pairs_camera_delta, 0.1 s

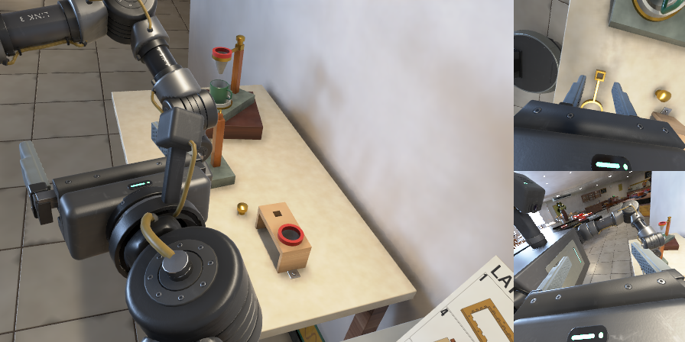R -149 -24 416, -54 -52 67, 83 -20 52, 110. L -176 83 1022, -20 67 71, 90 -17 41, 48. Base. Camera 1567, 13 -78 -61

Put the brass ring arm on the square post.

R: position x=+0 y=+0 z=+1 | L: position x=-3 y=+14 z=+17 rotation rx=-0.2 ry=+0.0 rz=+0.0 | base forward=+0 left=+0 turn_left=+0.0
